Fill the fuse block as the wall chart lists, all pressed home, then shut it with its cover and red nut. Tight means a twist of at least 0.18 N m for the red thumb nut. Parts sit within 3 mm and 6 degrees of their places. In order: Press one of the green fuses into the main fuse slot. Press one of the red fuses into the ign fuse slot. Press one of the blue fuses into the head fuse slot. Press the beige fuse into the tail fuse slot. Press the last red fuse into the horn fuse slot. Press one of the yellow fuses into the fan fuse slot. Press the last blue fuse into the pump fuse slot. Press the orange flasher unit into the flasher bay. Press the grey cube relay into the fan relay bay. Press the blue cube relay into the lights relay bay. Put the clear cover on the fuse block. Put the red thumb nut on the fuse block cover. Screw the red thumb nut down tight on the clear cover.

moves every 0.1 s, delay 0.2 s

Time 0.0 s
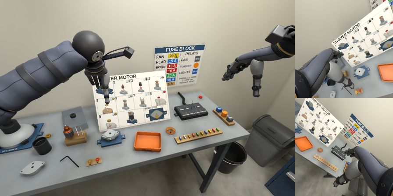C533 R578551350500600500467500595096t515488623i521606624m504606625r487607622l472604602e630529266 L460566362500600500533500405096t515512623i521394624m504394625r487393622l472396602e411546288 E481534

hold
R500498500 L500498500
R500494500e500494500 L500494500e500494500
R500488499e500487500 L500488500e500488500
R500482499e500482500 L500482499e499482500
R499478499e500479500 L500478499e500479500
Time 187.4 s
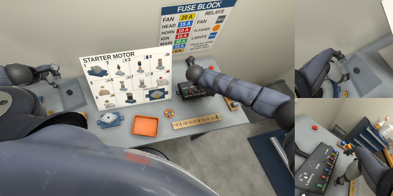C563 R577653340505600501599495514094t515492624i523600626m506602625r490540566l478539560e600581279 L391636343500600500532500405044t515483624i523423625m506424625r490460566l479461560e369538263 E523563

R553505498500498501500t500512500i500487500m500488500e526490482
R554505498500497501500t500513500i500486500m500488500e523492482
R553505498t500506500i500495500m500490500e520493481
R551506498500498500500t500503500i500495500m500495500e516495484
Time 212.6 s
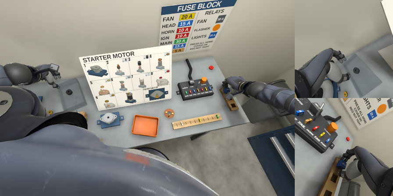C563 R617666351523597509478496597033t515522624i523571625m506570625r490540566l478539560e621567264 L391635343500600500532500405044t515483624i523423625m506424625r490460566l479461560e369538263 E523563

Rt500503500i500495500m500495500
Rt500503500i500495500m500495500
Rt500501500i500499500m500498500
Rt500511497i499495498m500495497r500500498l501501498
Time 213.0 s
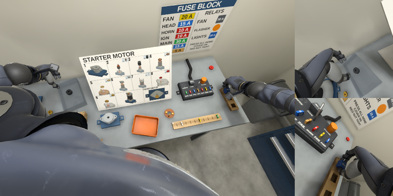C563 R617666351523597509478496597024t516526624i524565626m506565626r490540566l478539560e621567264 L391635343500600500532500405044t515483624i523423625m506424625r490460566l479461560e369538263 E523563

Rt501521493i499491496m500491495r500500497
Rt502525492i499488496m499489495r500500497l501501497
Rr500500497
R500495500m499488495r500500497l500500498
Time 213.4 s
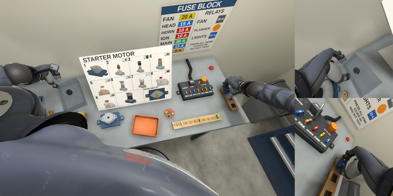C563 R617666351523597509478496597021t515528624i524564625m507564625r490540564l479540558e621567264 L391635343500600500532500405044t515483624i523423625m506424625r490460566l479461560e369538263 E523563

R499489500r500500497l500500498
R496476501r500500497l500500498
R490465501e507473500
R480458503r500501497l500501498
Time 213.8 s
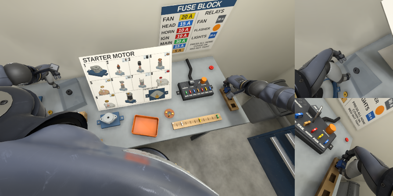C563 R617662351523597509478496597020t515528624i524564625m506564625r490540560l479540555e622566263 L391635343500600500532500405044t515483624i523423625m506424625r490460566l479461560e369538263 E523563

R471459504
R460470506
R451483507r499501499l500501498
R447492508e486503520
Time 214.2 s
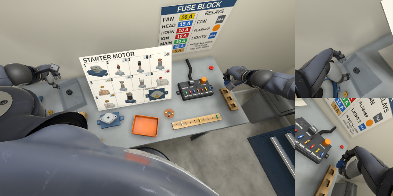C563 R607645352523597509478496597020t515528624i524564625m506564625r490541557l478541553e625555262 L391635343500600500532500405044t515483624i523423625m506424625r490460566l479461560e369538263 E523563

R447496509
R446497509t503524492r500502499
R445498508e479507523
R446498508e474505527
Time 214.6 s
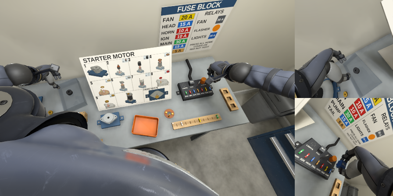C563 R584642356523597509478496597020t515528624i524564625m506564625r490542556l478542551e620556269 L391636343500600500532500405044t515483624i523423625m506424625r490460566l479461560e369538263 E523563

R449500507
R460509506
R473520504
R486526502
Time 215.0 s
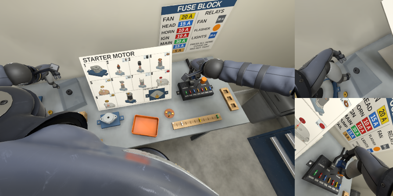C563 R561642359523597509478496597020t516528624i524564625m506564625r490543556l478542551e609558280 L391635343500600500532500405044t515483624i523423625m506424625r490460566l479461560e369538263 E523563

R495527500
R500526499e492515501
R501524499
R500516500
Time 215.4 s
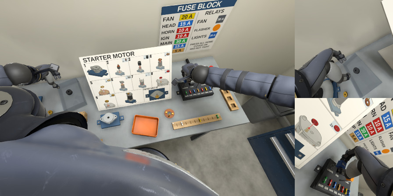C563 R555651360523597509478497597020t516528624i524564625m506564625r490543556l478542551e602567283 L391635343500600500532500405044t515483624i523423625m506424625r490460566l479461560e369538263 E523563

R500507500
hold
hold
hold
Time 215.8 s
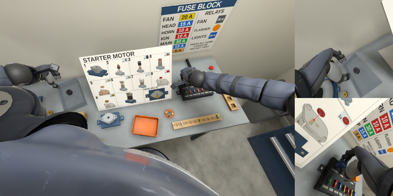C563 R555659360523597509478496597020t516528624i524564625m506564625r490543556l478542551e600571283 L391635343500600500532500405044t515483624i523423625m506424625r490460566l479461560e369538263 E523563

R500500500499499500500
R500501501
R500502500
R500503499
R500503500499499500500
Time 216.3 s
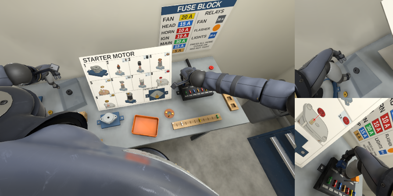C563 R555659360523597508477497597020t516528624i524564625m506564625r490543556l478542551e600571283 L391635343500600500532500405044t515483624i523423625m506424625r490460566l479461560e369538263 E523563

R500503501
R500503500501500500500
R501503499502500500500t503524491i498488496m500489496
R501503499501500500500
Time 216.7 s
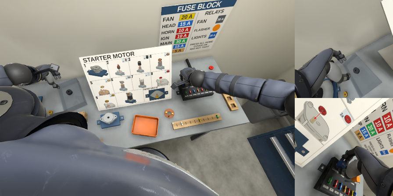C563 R555660360523597508476498597020t516528624i524564625m506564625r490543556l478542551e599571284 L391635343500600500532500405044t515483624i523423625m506424625r490460566l479461560e369538263 E523563

R500503500499500500500
R500503500
hold
hold
